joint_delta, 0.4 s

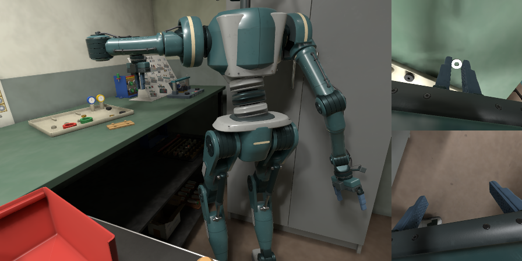R joints -42 7 26 55 10 -31 57, -155 -444 494, -27 -21 -94, -96 -5 29, 110. L joints 105 92 -101 117 91 -93 -9, 339 429 1008, 0 0 -100, -57 -82 0, 18. Torso joints 425. Base. Camera -870 368 1181, 93 -16 -34, -19 -98 -5

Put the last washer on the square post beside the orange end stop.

R495499500509501496500500 L521309483424546523608494 T498 B500500500
